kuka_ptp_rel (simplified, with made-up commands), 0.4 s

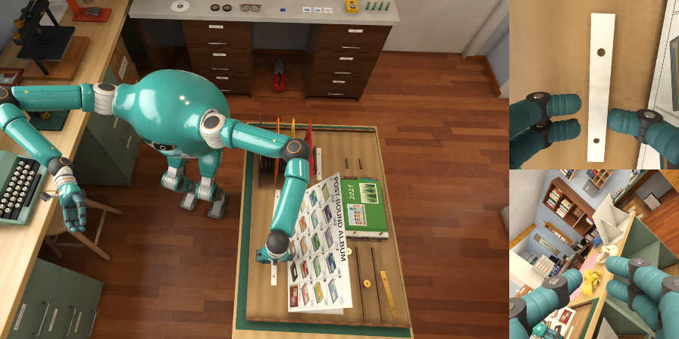R joints 147 79 -118 128 -34 -31 -82, 573 -27 1075, 66 75 0, 53 -46 -71, 20, tips 0 -19 146, 12 18 147, -12 18 147. L joints 119 113 -101 91 -75 79 106, 436 568 840, 0 0 -100, -26 97 0, 20, tips 0 19 129, 12 -18 131, -12 -18 131. Torso joints 347. Base. Camera 699 581 2002, -45 -15 -88, -31 95 0

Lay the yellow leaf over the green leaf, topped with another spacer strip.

R: PTP_REL {A1 -0.01, A2 -0.06, A3 0.00, A4 -0.05, A5 0.01, A6 0.00, A7 0.01}
L: PTP_REL {A1 -0.86, A2 -0.29, A3 -0.58, A4 -0.22, A5 0.22, A6 -1.31, A7 0.14}
L: GRIP(20.0)
